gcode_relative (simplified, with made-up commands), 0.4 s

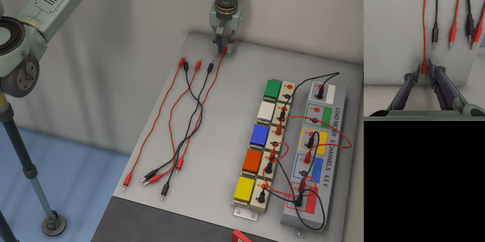R 768 288 37, 1 5 -100, -95 31 0, 22. Base. Camera 621 -873 1084, 1 64 -77, 100 -2 -1

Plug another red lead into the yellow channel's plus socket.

G91 G1 X-0.3 Y-0.3 Z-17.0 A0.2 B0.0 C-0.2 S21.6
